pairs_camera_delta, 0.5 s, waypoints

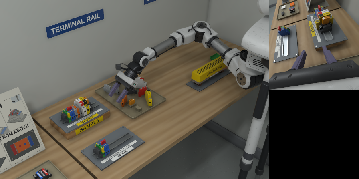R -95 38 1704, -57 82 3, -62 -45 65, 55. Base. Camera 1975, 0 -82 -57

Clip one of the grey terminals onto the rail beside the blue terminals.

position x=+12 y=-99 z=+167 rotation rx=+3.4 ry=+5.1 rz=-2.3 | base forward=+0 left=+0 turn_left=+0.0
